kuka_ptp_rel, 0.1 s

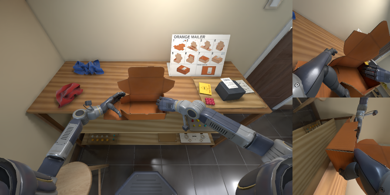R joints 61 56 -104 98 58 -26 -64, 532 -110 829, 72 -1 -70, 2 100 0, 8, tips 9 40 123, 21 62 124, 5 62 125, -12 63 121, -27 62 109. L joints 73 32 -83 75 116 -48 -11, 518 131 854, -1 -97 -24, -100 1 0, 96, tips 15 36 107, 21 -130 107, 4 -130 109, -13 -131 104, -30 -124 85. Torso joints 555. Base. Head 0 50. Camera 109 0 1411, 64 0 -77, 0 -100 0

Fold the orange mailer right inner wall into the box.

R: PTP_REL {A1 0.00, A2 -0.05, A3 0.04, A4 -0.01, A5 0.01, A6 -0.05, A7 -0.06}
R: GRIP(16.4)
R: SET_thumb({thumb_x 0.4, thumb_y -5.3, thumb_z 0.1})
R: SET_index({index_x 0.1, index_y 3.2, index_z 0.1})
R: SET_middle({middle_x 0.0, middle_y 2.7, middle_z 0.0})
R: SET_ring({ring_x 0.0, ring_y 2.6, ring_z 0.0})
R: SET_little({little_x 0.0, little_y 3.1, little_z 0.0})
